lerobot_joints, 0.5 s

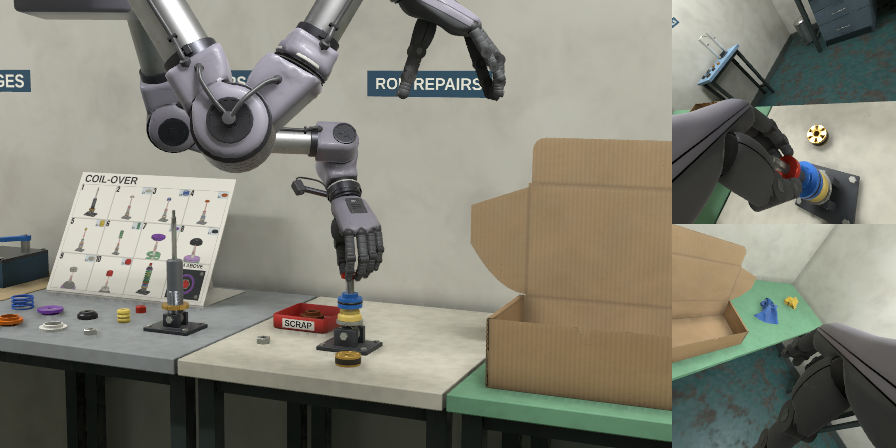R joints 23 16 126 -163 111 -170, 479 -199 1263, 0 0 -100, 100 0 0, 96, tips 15 -12 123, 26 105 124, 5 106 125, -16 106 122, -40 102 103. L joints 5 23 81 60 -81 -82, 412 334 923, -1 0 -100, -26 97 0, 26, tips 15 -27 124, 22 -67 125, 5 -69 125, -12 -63 122, -32 -64 110. Torso joints 768. Base. Camera 182 -1601 1286, 11 98 -14, 99 -11 0
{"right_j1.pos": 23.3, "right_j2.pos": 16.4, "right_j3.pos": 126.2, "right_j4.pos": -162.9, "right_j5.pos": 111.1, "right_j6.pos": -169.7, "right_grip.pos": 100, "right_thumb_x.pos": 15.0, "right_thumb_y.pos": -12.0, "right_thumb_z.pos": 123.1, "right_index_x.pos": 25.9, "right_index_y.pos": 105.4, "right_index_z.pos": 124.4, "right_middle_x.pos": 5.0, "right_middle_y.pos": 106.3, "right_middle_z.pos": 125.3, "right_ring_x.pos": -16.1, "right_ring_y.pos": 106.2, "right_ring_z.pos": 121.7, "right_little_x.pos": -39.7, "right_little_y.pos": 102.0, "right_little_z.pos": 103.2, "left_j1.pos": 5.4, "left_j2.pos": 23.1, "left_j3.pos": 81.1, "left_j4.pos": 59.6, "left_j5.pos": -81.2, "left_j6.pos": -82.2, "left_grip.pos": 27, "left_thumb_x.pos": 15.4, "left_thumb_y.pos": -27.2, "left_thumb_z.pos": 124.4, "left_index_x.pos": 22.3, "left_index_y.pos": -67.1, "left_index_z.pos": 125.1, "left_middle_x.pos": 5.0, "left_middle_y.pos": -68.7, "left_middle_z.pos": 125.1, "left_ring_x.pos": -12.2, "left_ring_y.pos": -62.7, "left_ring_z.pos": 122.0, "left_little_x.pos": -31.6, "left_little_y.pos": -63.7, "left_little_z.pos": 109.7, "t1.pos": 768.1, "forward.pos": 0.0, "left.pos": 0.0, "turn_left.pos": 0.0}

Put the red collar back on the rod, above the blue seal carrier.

{"right_j1.pos": 23.3, "right_j2.pos": 16.4, "right_j3.pos": 126.2, "right_j4.pos": -162.9, "right_j5.pos": 111.1, "right_j6.pos": -169.7, "right_grip.pos": 100, "right_thumb_x.pos": 15.0, "right_thumb_y.pos": -12.0, "right_thumb_z.pos": 123.1, "right_index_x.pos": 25.9, "right_index_y.pos": 105.4, "right_index_z.pos": 124.4, "right_middle_x.pos": 5.0, "right_middle_y.pos": 106.3, "right_middle_z.pos": 125.3, "right_ring_x.pos": -16.1, "right_ring_y.pos": 106.2, "right_ring_z.pos": 121.8, "right_little_x.pos": -39.7, "right_little_y.pos": 102.0, "right_little_z.pos": 103.2, "left_j1.pos": 5.5, "left_j2.pos": 22.9, "left_j3.pos": 80.7, "left_j4.pos": 59.4, "left_j5.pos": -81.0, "left_j6.pos": -82.5, "left_grip.pos": 41, "left_thumb_x.pos": 15.2, "left_thumb_y.pos": -17.9, "left_thumb_z.pos": 124.4, "left_index_x.pos": 23.4, "left_index_y.pos": -74.8, "left_index_z.pos": 125.2, "left_middle_x.pos": 5.0, "left_middle_y.pos": -76.3, "left_middle_z.pos": 125.3, "left_ring_x.pos": -13.3, "left_ring_y.pos": -72.3, "left_ring_z.pos": 122.1, "left_little_x.pos": -32.9, "left_little_y.pos": -72.3, "left_little_z.pos": 109.8, "t1.pos": 768.1, "forward.pos": -0.1, "left.pos": 0.2, "turn_left.pos": 0.0}
